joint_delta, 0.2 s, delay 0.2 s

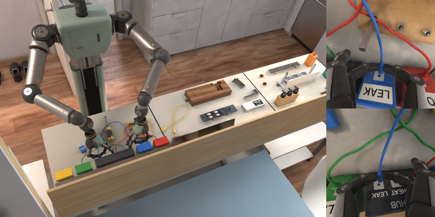R joints 65 28 -74 76 -63 -31 29, 680 -119 47, 38 13 -92, -10 99 10, 7, tips 0 -15 129, 23 77 146, 0 10 131, -23 76 146. L joints 83 26 -103 74 -56 -10 45, 679 130 49, 30 -12 -95, 6 99 -11, 7, tips 0 14 129, 23 -76 146, 0 -10 131, -23 -77 145. Torso joints 843. Base. Camera 1568 -228 1558, -56 30 -77, 39 92 7

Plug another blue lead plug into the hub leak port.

R515476503440486522488493t500511493i500500500m500484491r500500500 L499468499441491531479493t500490493i500500500m500516490r500500500 B500500500
